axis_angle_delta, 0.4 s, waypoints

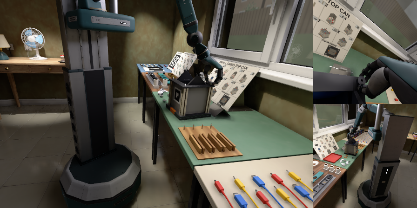R 539 391 902, -3 4 -100, 83 56 0, 15, tips 12 29 123, 24 61 125, 6 57 123. Base. Camera 959 -397 1095, -68 64 -36, 67 74 5

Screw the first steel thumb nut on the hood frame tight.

position: 0.1 0.0 0.0; rotation: 0.57 0.24 -0.79 26.1; gripper: 0.2; thumb: 0.7 0.8 -0.2; index: -0.1 -0.4 -0.1; middle: 0.0 -0.1 0.0
base: 0.0 0.0 0.0
